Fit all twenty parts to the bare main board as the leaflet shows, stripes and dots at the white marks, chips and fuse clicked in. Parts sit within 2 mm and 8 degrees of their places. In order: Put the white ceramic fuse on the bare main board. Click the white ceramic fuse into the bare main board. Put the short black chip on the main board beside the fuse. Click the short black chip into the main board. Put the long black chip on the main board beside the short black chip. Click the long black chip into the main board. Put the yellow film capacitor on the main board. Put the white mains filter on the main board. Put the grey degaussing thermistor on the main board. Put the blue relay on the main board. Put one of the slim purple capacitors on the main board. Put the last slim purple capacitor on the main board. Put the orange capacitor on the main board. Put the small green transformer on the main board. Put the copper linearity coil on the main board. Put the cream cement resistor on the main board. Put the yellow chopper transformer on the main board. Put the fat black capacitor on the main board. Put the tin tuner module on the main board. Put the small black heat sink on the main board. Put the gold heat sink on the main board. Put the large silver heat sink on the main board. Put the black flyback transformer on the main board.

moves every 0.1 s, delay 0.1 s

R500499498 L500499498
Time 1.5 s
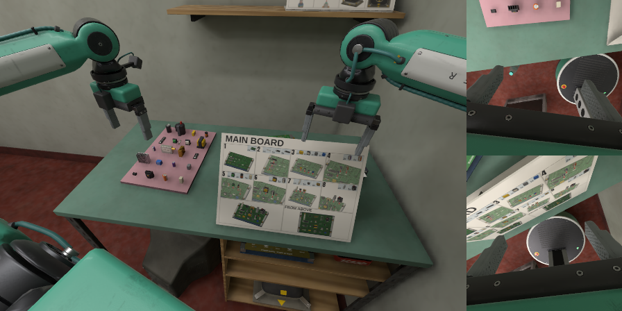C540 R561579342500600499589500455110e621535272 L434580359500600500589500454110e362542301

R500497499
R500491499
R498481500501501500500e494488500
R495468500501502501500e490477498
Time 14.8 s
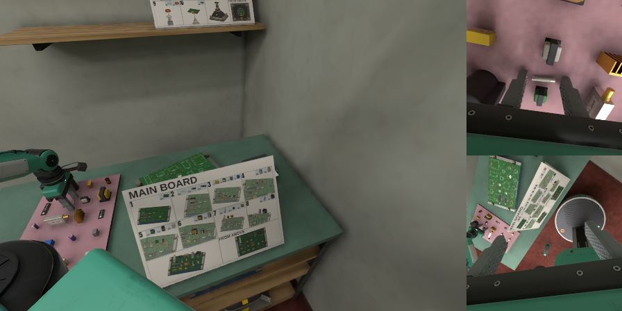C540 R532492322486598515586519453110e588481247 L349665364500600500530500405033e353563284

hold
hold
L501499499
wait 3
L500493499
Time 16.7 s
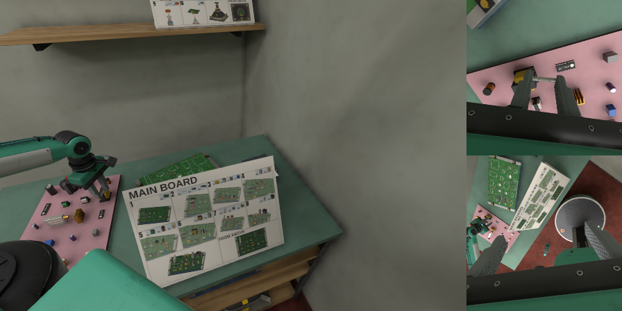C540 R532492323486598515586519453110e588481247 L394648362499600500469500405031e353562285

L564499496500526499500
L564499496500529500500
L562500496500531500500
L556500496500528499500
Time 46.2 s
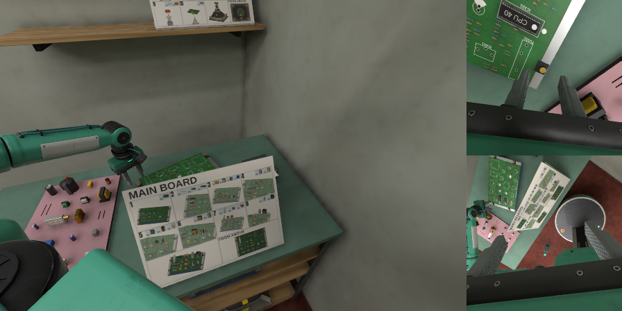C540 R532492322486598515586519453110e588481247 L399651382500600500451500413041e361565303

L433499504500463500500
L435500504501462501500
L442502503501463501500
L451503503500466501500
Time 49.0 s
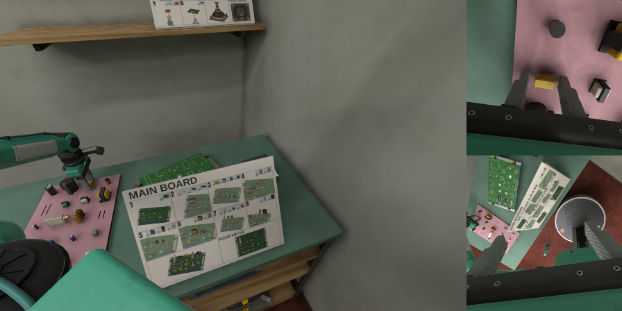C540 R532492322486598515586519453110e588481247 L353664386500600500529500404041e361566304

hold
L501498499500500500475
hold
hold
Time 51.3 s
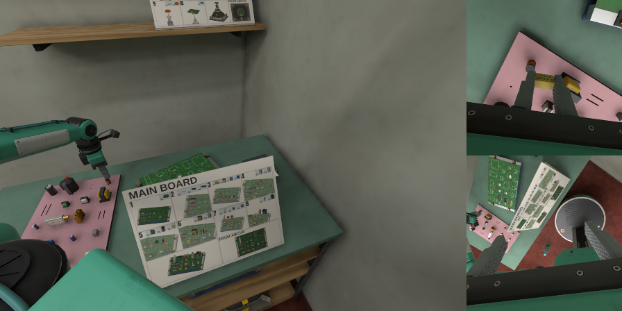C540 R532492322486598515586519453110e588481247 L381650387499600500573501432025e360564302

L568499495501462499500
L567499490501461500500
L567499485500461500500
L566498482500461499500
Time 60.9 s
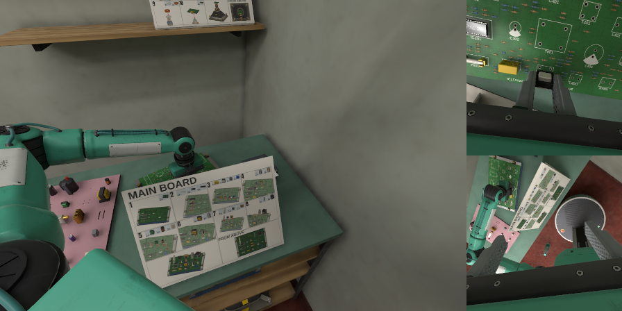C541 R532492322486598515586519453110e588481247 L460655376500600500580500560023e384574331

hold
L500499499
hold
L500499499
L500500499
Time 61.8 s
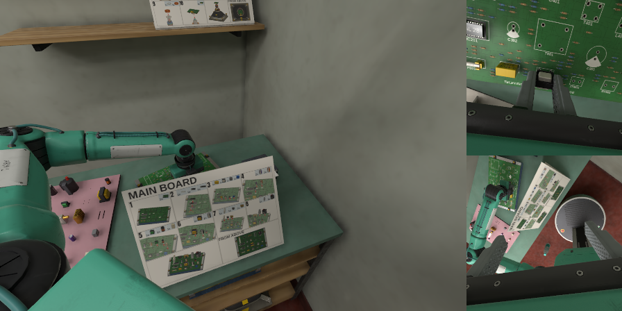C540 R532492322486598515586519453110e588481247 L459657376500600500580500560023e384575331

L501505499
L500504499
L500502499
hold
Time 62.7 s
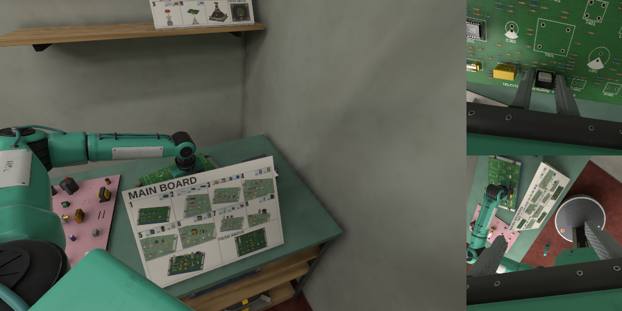C540 R532492322486598515586519453110e588481247 L459659376500600500580500560033e384576331

hold
L501494498
L500486498
L500477499
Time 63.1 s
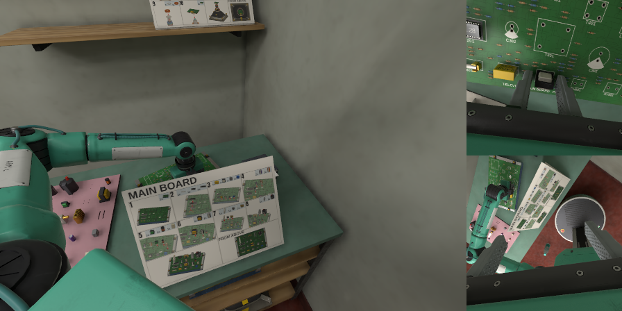C540 R532492322486598515586519453110e588481247 L459656376500600500580500560033e384575331

L499470499
L491472497500501500494
L479480493500503500500
L465489489500504500500
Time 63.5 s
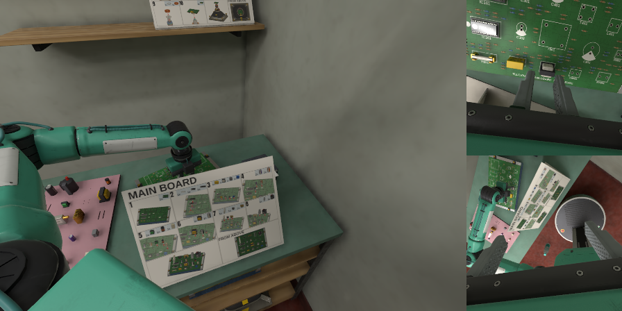C541 R532492322486598515586519453110e588481247 L453646374500600500582500558027e379572327

L453495485500506500500
L445499481500507500500
L442499478500507500500
L442499475500507501500
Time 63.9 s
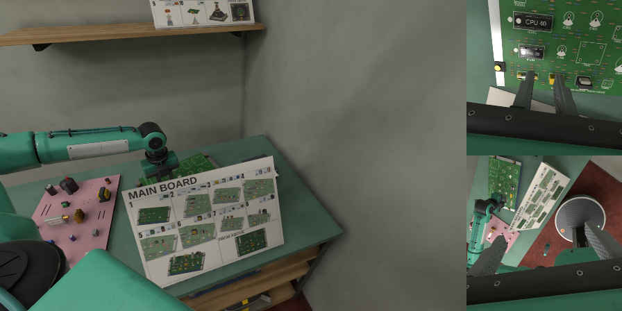C540 R532492322486598515586519453110e588481247 L434646368500600500586499551027e365567311

L443499473500507501500
L445499470500507500500e474487451
L447499466500507500500
L451499462500508500500
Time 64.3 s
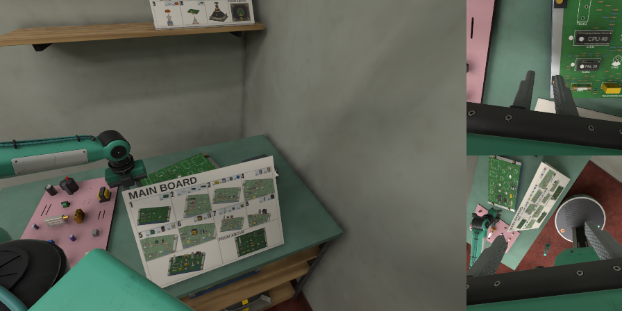C540 R532492322486598515586519453110e588481247 L411646356500600501591499541027e354561289

L453500458499508501500
L457503458499508500500e490487449
L462509461500507500500
L470516469500505500500
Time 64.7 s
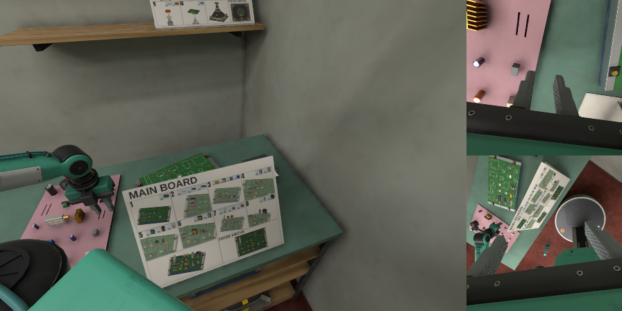C540 R532492323486598515586519453110e588481248 L393648340500600501595499531027e350554267

L478522477
L487523486
L495518493
L499511498
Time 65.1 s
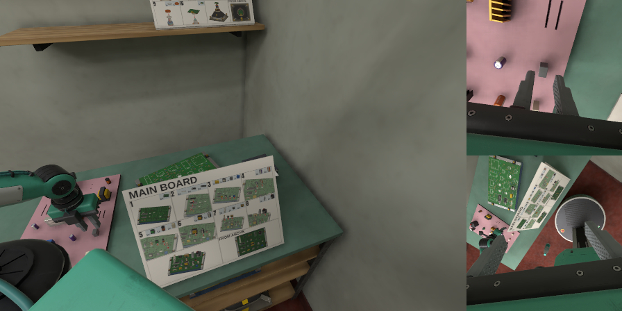C540 R532492323486598515586519453110e588481248 L386657333500600500596500529027e350552264

L500504499500501500500
hold
hold
hold
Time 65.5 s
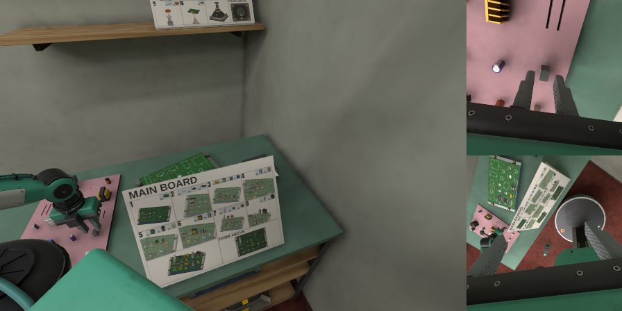C540 R532492323486598515586519453110e588481248 L386658333500600500596500528027e350552265

L501504499
L501509499500499501500
L501511499e500505508
L500510499e500506506
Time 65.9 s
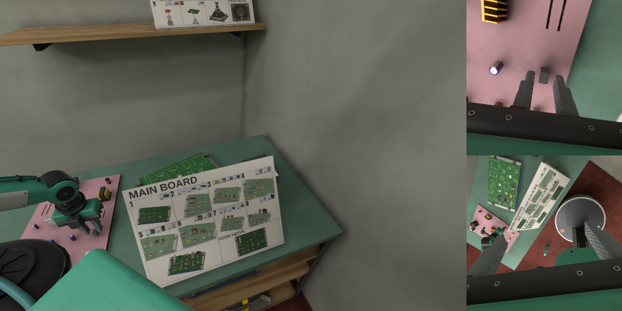C540 R532492323486598515586519453110e588481247 L386662333500600500596501529027e350554267

L500506499
L500503499
L501500499
hold
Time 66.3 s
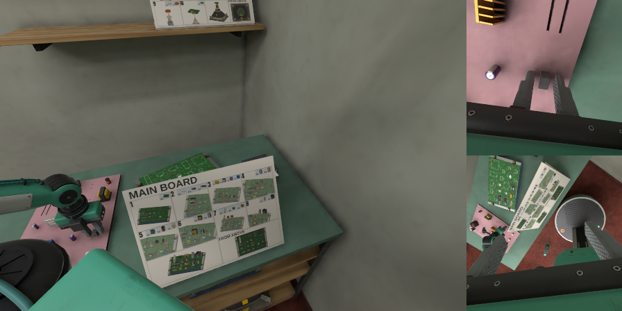C540 R532492323486598515586519453110e588481247 L386664333499600500596501529027e350554268

hold
L500499499500500500473
hold
hold
hold
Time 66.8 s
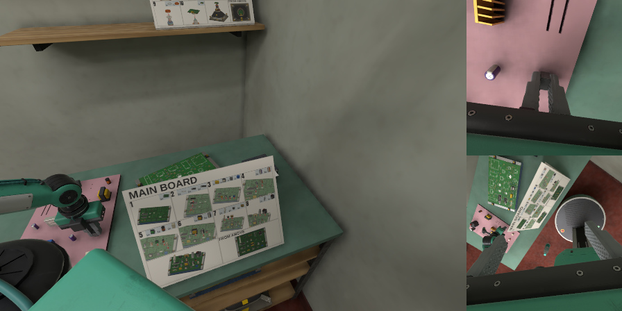C540 R532492323486598515586519453110e588481247 L386664333500600500596501529012e350554268

hold
hold
L501493499
L501486499
L501480499
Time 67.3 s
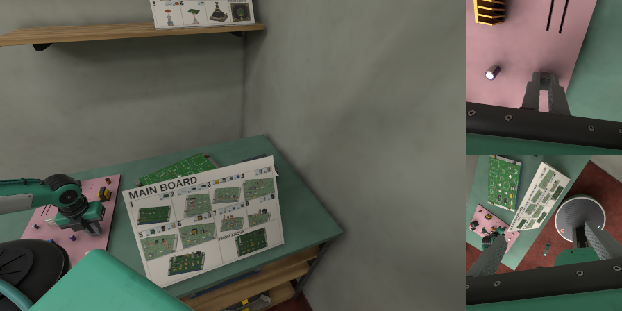C540 R532492323486598515586519453110e588481247 L386662333500600500596501529012e350554267

L504475501
L514469507
L525465514500502500500
L537470521500511500500e502511523
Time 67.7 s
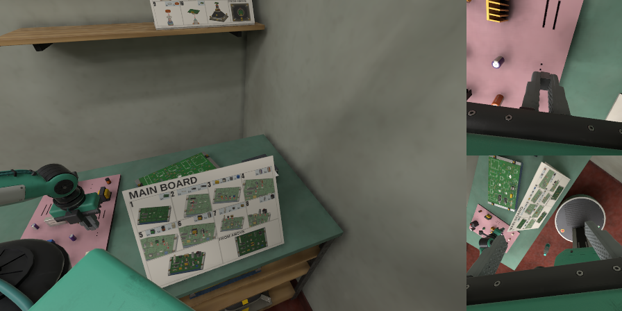C540 R532492323486598515586519453110e588481248 L390651336499600500596500529012e350553266

L545479525500520500500
L550488529500526500500
L553494530500528499500
L555498531500527499500
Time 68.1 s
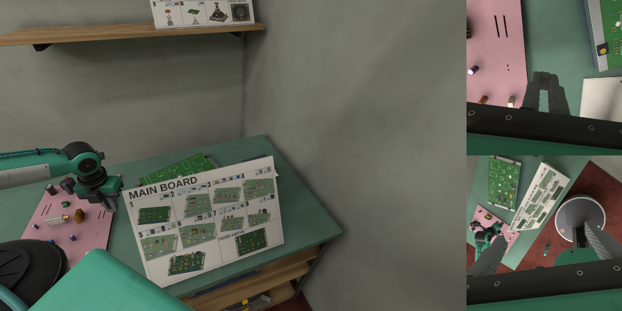C540 R532492323486598515586519453110e588481248 L409644347500600500600500499012e353559284

L555499531501524500500
L555499531501523500500
L555498531501522500500
L555499531500522500500
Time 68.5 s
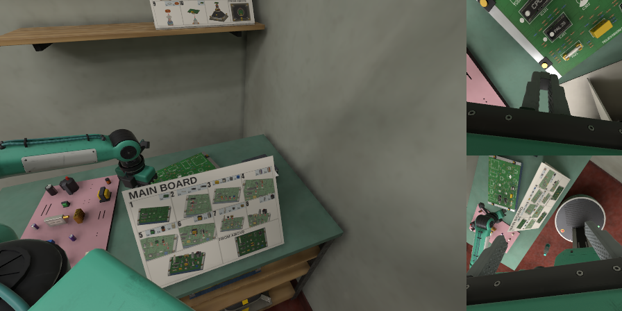C540 R532492322486598515586519453110e588481247 L431644360500600500593500464012e363566308

L555499531500524500500e537513551
L553501530501528500500e540511547
L550503528501531500500e542509543
L545507524501524500500
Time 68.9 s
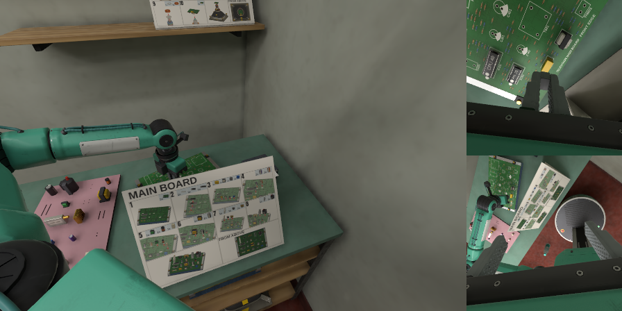C540 R532492322486598515586519453110e588481247 L453644373500600500574500433012e380571327

L539511521501514500500
L530518516
L522521512500502499500
L512519506
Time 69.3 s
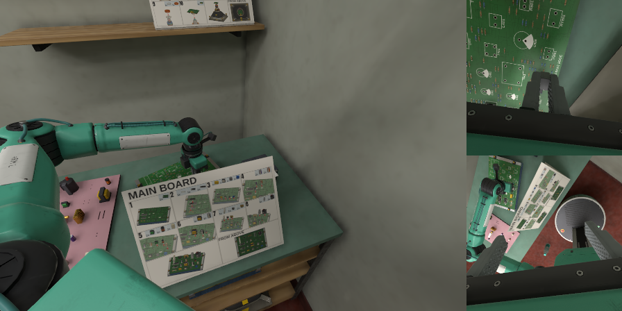C541 R532492322486598515586519453110e588481247 L468651382499600500560500420012e392576337

L504515501
L501508499
hold
hold
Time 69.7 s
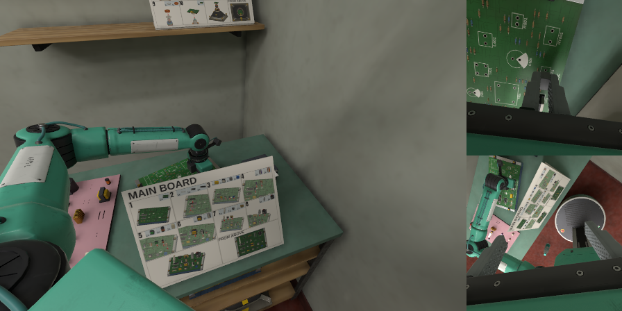C541 R532492322486598515586519453110e588481247 L470656384500600500560500420012e394578338

hold
hold
L501500499
L501501498
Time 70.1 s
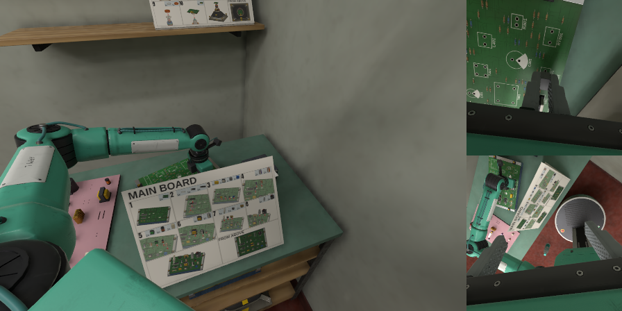C540 R532492322486598515586519453110e588481247 L470657384500600500560500420012e394578338

L501503498
L500503499
L500504499
L500504499
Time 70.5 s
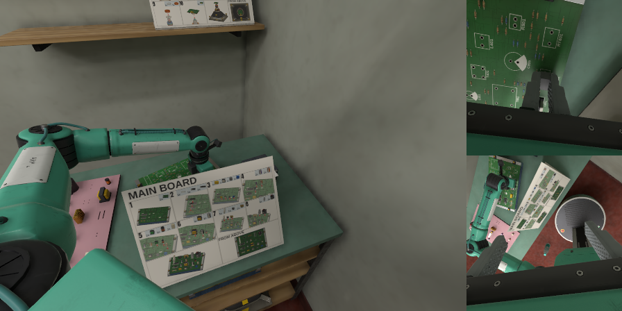C540 R532492322486598515586519453110e588481247 L470658384500600500560500420012e394578338

L500504499
hold
hold
hold
L500502499500500501510
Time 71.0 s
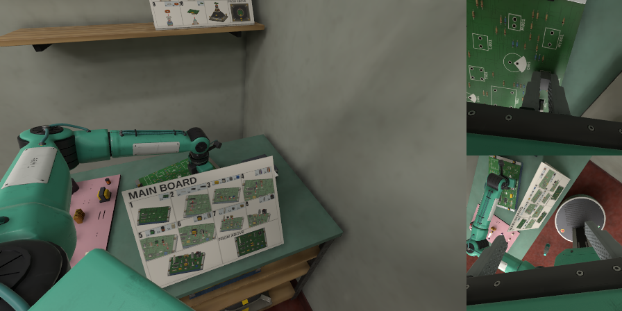C540 R532492322486598515586519453110e588481247 L470659384500600500560500420012e394579338

hold
hold
hold
L501496498
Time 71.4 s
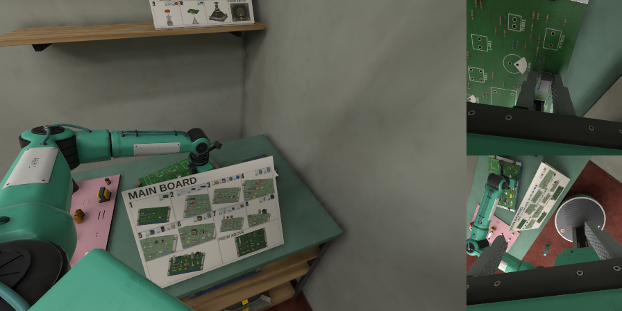C541 R532492322486598515586519453110e588481247 L470660384500600500560500420022e395579338

L499489497
L496482495500499500513
L485477488501497500500
L473477479501493500500
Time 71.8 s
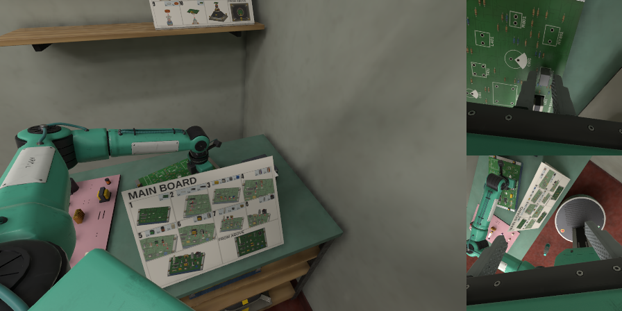C541 R532492322486598515586519453110e588481247 L469655382500600500560500420035e391577336

L461484470500487500500e462485472
L453492464499483500500
L450497462500482500500
L449499462500482500500
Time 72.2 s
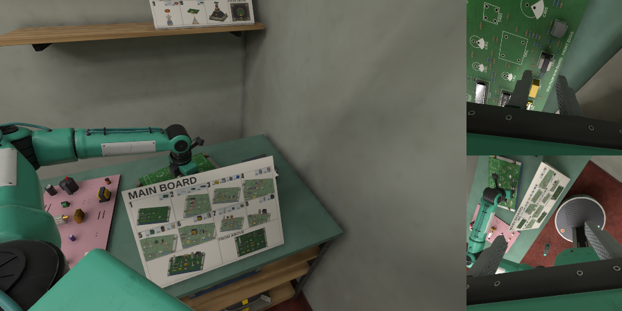C540 R532492322486598515586519453110e588481247 L450650368500600501577501436035e374571321

L449499463500483500500
L448499463499483500500
L447499465499483500500
L445499466499484500500
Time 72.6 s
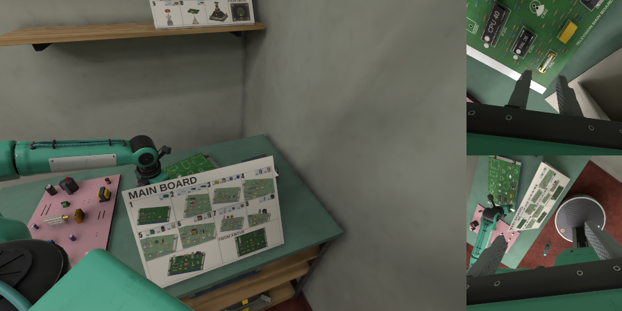C540 R532492322486598515586519453110e588481247 L431650355500600500589500454035e359564300

L444499468500484500500e478481445
L444499470500483500500e483482446
L444499473500483500500e486482446
L442499474500483500500e491482448
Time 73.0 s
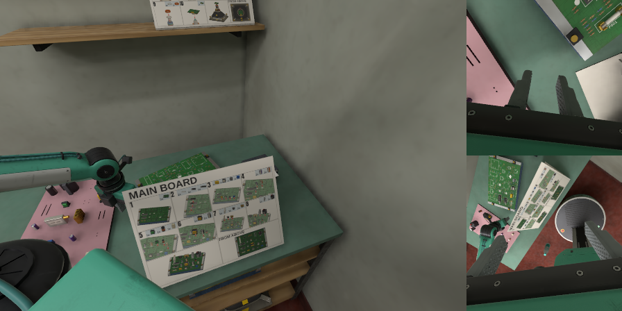C540 R532492322486598515586519453110e588481247 L405650341500600500598500480035e351556277

L441499476500483500500e495484453
L440499478500483501500e497487456
L440499480500482501500
L441501480500481500500
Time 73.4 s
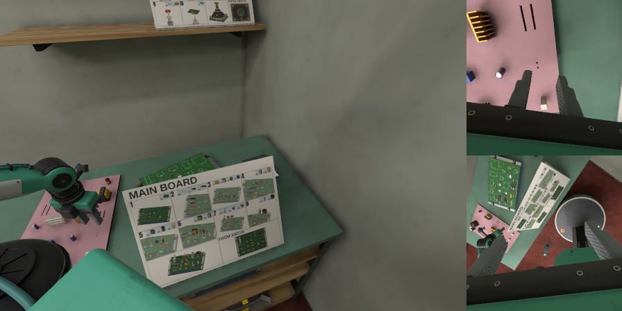C540 R532492323486598515586519453110e588481248 L383650333500600501600500502035e350549257

L444504481499481500500
L450506483500483500500e501500480
L460511487500490501500
L469514490500496501500
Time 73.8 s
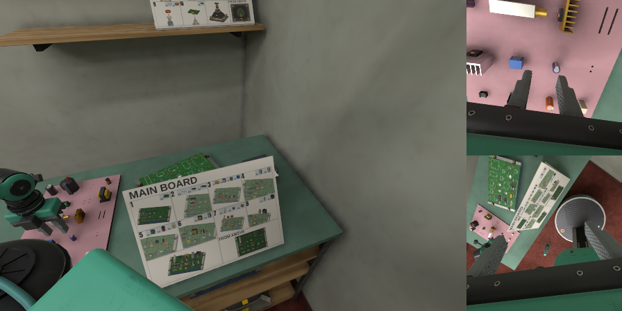C540 R532492323486598515586519453110e588481248 L360653326501600500596499527035e350548248

L482515493
L493513497
L499507498
hold
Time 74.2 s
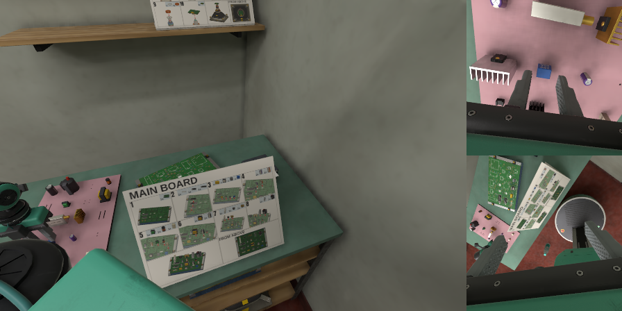C540 R532492323486598515586519453110e589481248 L354659324500600500596500529035e350549249

hold
hold
L500504500
L500509500
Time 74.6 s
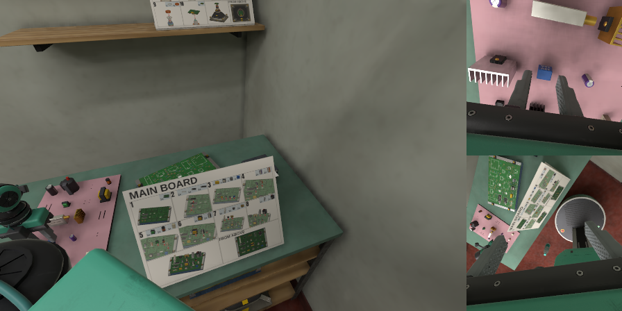C540 R532492323486598515586519453110e589481248 L354659324500600500596500529035e350549250

L500511500
L500509499
L500506499
L501503499
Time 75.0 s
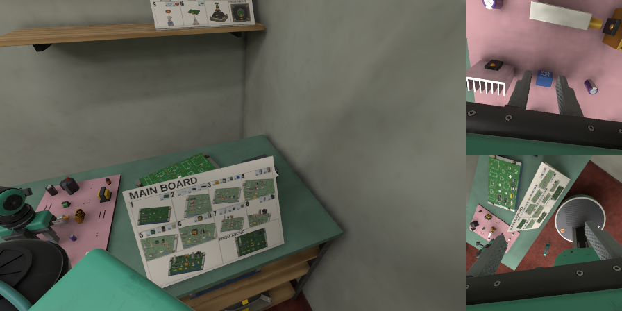C540 R532492323486598515586519453110e589481248 L354664324500600500596500529035e350551252

hold
hold
L500499499500500500475
hold
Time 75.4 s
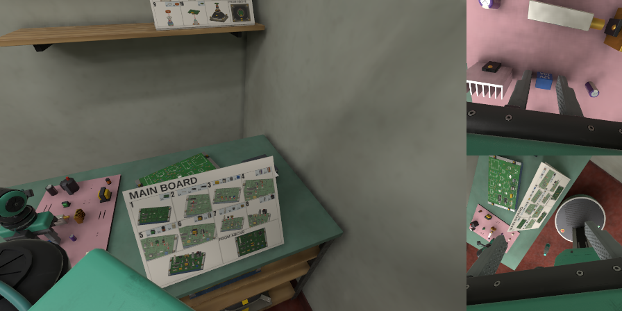C540 R532492323486598515586519453110e589481248 L354665324500600500596500529035e350551253

hold
hold
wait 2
L501492499e500501494
L501485499
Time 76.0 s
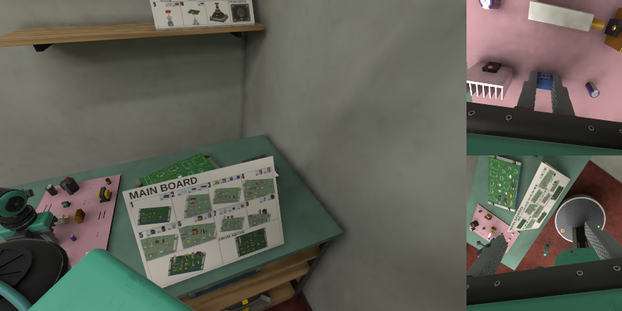C540 R532492323486598515586519453110e589481248 L354665324500600500596500529020e350551252

L503478500
L508473503
L523470511
L539471520500499500500
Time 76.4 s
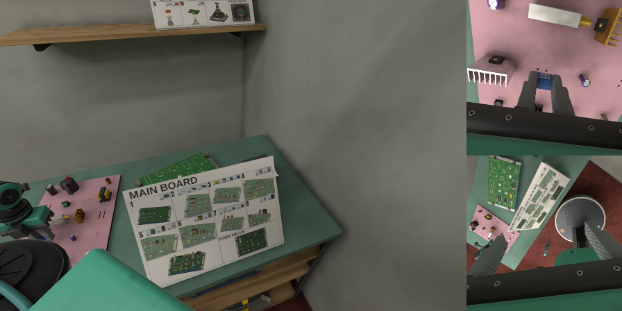C540 R532492323486598515586519453110e588481248 L356655325500600500596500529020e350548249

L552479526500496500500e498505522
L557488529501494500500
L559494531501493499500
L560498531500494499500
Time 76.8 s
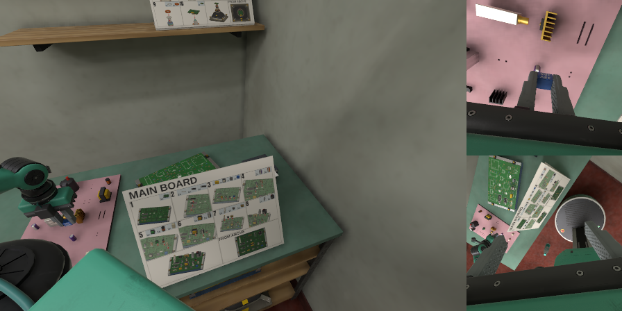C540 R532492323486598515586519453110e588481248 L377648337499600500594500534020e350551262

L561499531500495500500
L561499530500496500500e507521552
L560498530501496500500
L560498531501495500500
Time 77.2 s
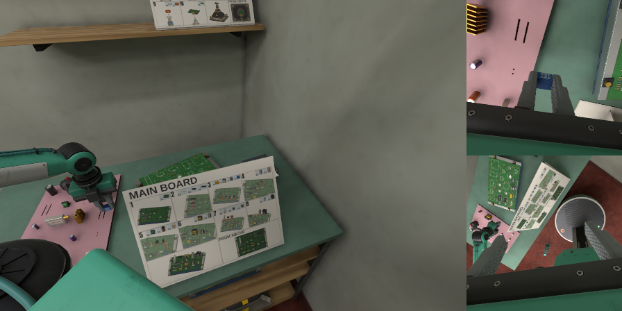C540 R532492323486598515586519453110e588481247 L402648350500600500591500541020e353559284

L560499530500495499500
L560499530501495499500
L560499531501496500500
L560499530501496500500
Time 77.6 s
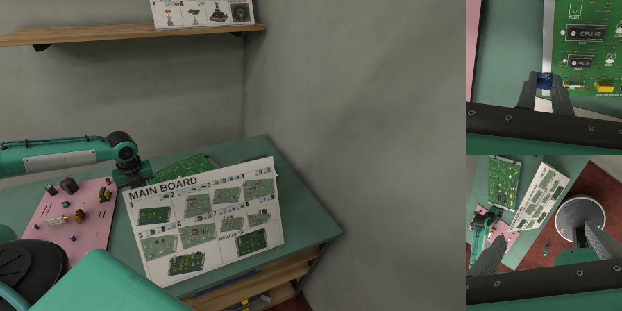C540 R532492322486598515586519453110e588481247 L427648363500600500588500548020e363566307

L560498530500495500500
L560499530500495500500
L560499530501495500500e547514547
L559500530501494500500e547509542
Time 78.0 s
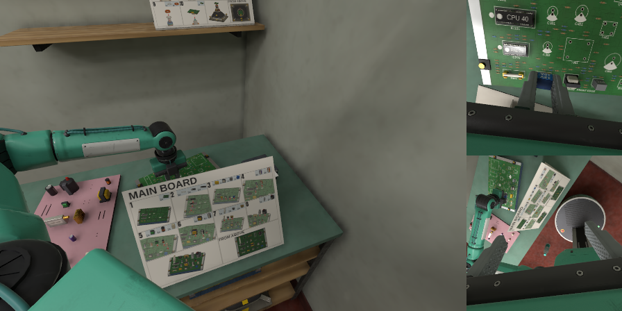C540 R532492322486598515586519453110e588481247 L452648377500600499584501553020e381573328

L554502527501495500500
L548505524501496499500
L540510520501497499500
L532514516
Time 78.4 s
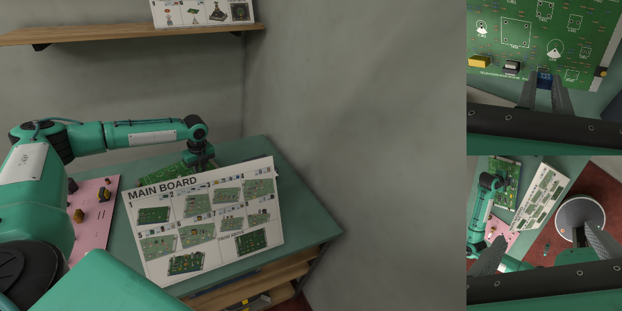C541 R532492322486598515586519453110e588481247 L473649388500600500580500559020e399577341

L520516509
L509515503
L502508500
L500502499
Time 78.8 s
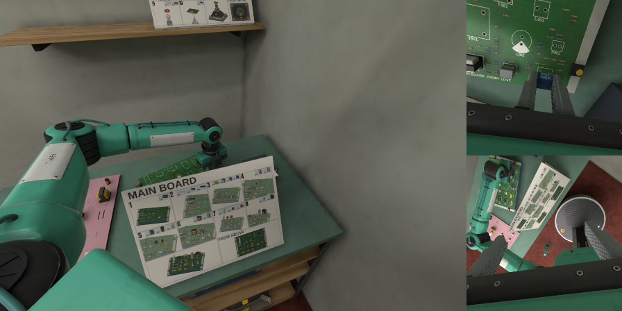C541 R532492322486598515586519453110e587481247 L481656392500600500580500560020e405580343

hold
hold
L500499498
L501500498
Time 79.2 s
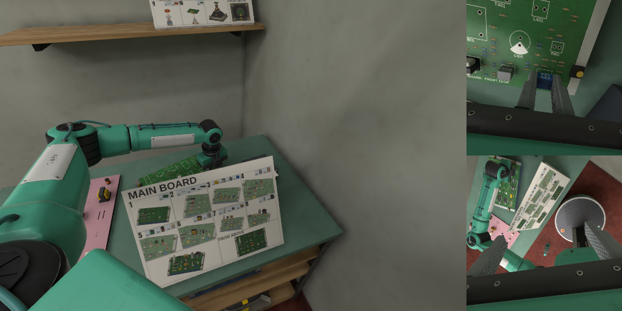C541 R532492322486598515586519453110e588481247 L481656392500600500580500560020e405580344

L501502498
L500503498
L500503499
L500503499
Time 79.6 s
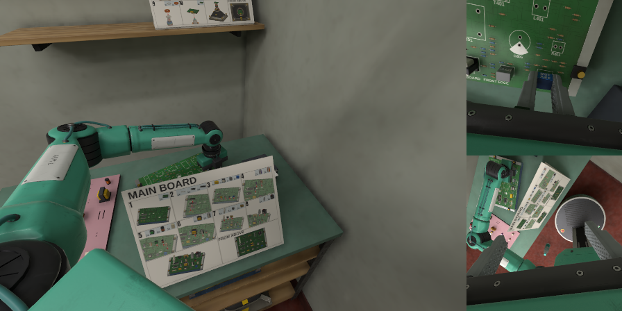C541 R532492322486598515586519453110e588481247 L481658392500600500580500560020e405581344

L501504499
L500504499
L500502499
hold
